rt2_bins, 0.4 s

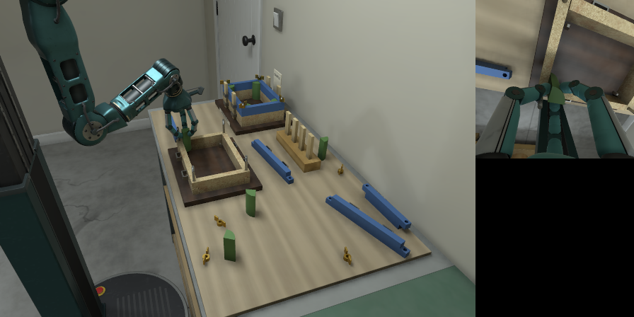R 359 163 117, 12 -7 -99, -23 -97 4, 17, tips 0 -15 151, 15 9 152, -15 9 152. Base. Camera 216 -878 709, 25 79 -56, 95 -31 -2

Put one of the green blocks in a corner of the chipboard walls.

0 128 128 118 128 128 128 224 128 128 128 128 128 128 129 129 128 128 128 128
